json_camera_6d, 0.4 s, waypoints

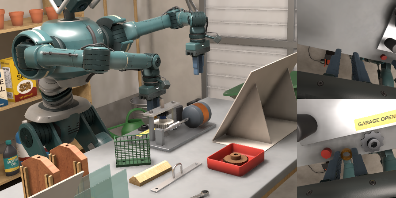R 21 59 1913, 7 96 27, -62 25 -74, 23. L 204 -115 2014, 6 96 28, -62 25 -74, 23. Base. Camera 625, -6 -96 -27
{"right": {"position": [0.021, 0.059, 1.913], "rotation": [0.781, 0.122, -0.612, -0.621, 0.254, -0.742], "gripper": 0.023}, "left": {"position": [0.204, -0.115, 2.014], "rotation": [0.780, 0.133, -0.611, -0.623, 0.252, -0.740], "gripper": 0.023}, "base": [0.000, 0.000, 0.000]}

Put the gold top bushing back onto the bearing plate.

{"right": {"position": [0.034, -0.012, 1.794], "rotation": [0.782, 0.123, -0.612, -0.621, 0.253, -0.742], "gripper": 0.000}, "left": {"position": [0.204, -0.115, 2.014], "rotation": [0.779, 0.134, -0.612, -0.624, 0.252, -0.740], "gripper": 0.023}, "base": [0.000, 0.000, 0.000]}
